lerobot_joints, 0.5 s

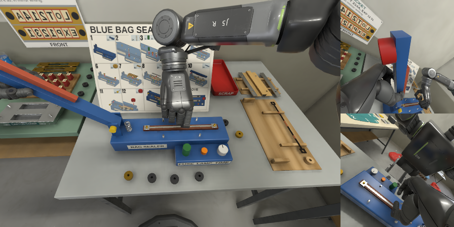R joints 125 14 -114 83 -33 98 55, 419 -56 114, 1 0 -100, -100 -6 -1, 8, tips 17 30 106, 18 64 108, 6 44 74, -10 40 66, -21 39 59. L joints 100 97 -85 117 163 -36 11, 432 269 243, -3 -99 -17, -100 3 0, 16, tips 15 -25 124, 15 -66 126, 6 -45 62, -10 -43 55, -22 -41 51. Torso joints 172. Base. Head -4 40. Camera 166 -4 447, 64 -6 -77, -7 -100 1
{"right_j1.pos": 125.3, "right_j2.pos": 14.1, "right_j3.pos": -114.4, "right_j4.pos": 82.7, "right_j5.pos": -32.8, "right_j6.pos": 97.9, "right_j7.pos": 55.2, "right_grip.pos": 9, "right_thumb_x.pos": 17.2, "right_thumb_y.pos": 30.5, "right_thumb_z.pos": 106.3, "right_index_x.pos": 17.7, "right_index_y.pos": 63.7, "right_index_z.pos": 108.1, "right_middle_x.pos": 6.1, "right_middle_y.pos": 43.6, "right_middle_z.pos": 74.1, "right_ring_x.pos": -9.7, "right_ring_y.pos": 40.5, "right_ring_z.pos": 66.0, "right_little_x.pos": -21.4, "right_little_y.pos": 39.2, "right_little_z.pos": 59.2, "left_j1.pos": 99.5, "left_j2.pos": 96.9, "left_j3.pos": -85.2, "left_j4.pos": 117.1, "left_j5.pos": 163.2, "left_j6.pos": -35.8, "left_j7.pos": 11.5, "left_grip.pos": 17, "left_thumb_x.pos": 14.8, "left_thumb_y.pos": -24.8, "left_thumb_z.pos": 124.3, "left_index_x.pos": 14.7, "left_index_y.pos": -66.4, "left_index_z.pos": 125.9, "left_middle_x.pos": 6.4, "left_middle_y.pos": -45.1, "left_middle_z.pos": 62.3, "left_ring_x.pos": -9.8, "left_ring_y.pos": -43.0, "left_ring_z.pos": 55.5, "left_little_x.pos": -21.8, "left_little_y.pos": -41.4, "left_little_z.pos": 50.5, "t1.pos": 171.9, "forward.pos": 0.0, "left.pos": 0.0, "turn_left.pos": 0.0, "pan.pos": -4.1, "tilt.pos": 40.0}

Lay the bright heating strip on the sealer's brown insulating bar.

{"right_j1.pos": 125.6, "right_j2.pos": 14.1, "right_j3.pos": -114.2, "right_j4.pos": 82.5, "right_j5.pos": -32.6, "right_j6.pos": 98.3, "right_j7.pos": 55.4, "right_grip.pos": 9, "right_thumb_x.pos": 18.2, "right_thumb_y.pos": 29.5, "right_thumb_z.pos": 107.3, "right_index_x.pos": 17.7, "right_index_y.pos": 64.7, "right_index_z.pos": 110.1, "right_middle_x.pos": 5.8, "right_middle_y.pos": 43.9, "right_middle_z.pos": 73.4, "right_ring_x.pos": -9.8, "right_ring_y.pos": 40.3, "right_ring_z.pos": 65.5, "right_little_x.pos": -20.6, "right_little_y.pos": 39.1, "right_little_z.pos": 59.0, "left_j1.pos": 99.5, "left_j2.pos": 96.9, "left_j3.pos": -85.1, "left_j4.pos": 117.1, "left_j5.pos": 163.1, "left_j6.pos": -35.9, "left_j7.pos": 11.6, "left_grip.pos": 1, "left_thumb_x.pos": 17.4, "left_thumb_y.pos": -39.7, "left_thumb_z.pos": 120.4, "left_index_x.pos": 16.8, "left_index_y.pos": -50.8, "left_index_z.pos": 121.6, "left_middle_x.pos": 6.4, "left_middle_y.pos": -45.2, "left_middle_z.pos": 62.3, "left_ring_x.pos": -9.9, "left_ring_y.pos": -43.2, "left_ring_z.pos": 55.1, "left_little_x.pos": -21.4, "left_little_y.pos": -41.4, "left_little_z.pos": 50.6, "t1.pos": 171.9, "forward.pos": 0.1, "left.pos": -0.1, "turn_left.pos": 0.0, "pan.pos": -4.0, "tilt.pos": 40.0}
